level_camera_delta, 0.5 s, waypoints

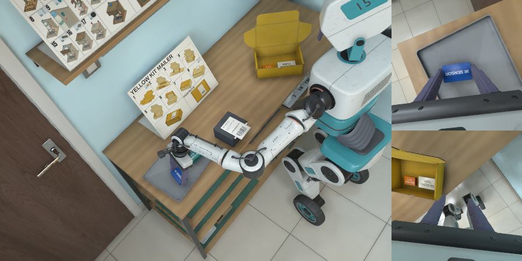R 438 1218 1259, -17 98 0, 98 17 -1, 59. L -294 1380 673, -22 96 -16, -59 0 81, 73. Base. Camera 1400, -13 83 54, 99 15 0

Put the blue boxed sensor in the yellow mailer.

R500500500 L509453511500504500497 B500500500
